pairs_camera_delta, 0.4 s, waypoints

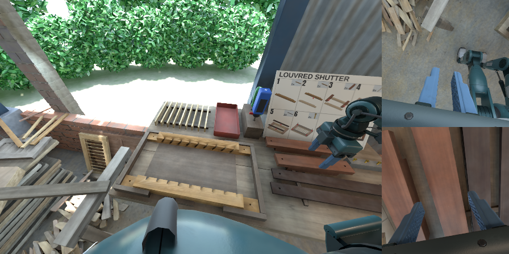R 463 107 506, 0 73 68, -14 68 -72, 68. L -416 152 261, 0 73 68, 99 -11 11, 20. Base. Head -9 43. Camera 493, 0 -73 -68

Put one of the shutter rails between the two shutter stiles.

R: position x=+1 y=+21 z=+17 rotation rx=+0.0 ry=-0.1 rz=+0.2 | base forward=+0 left=+0 turn_left=+0.0
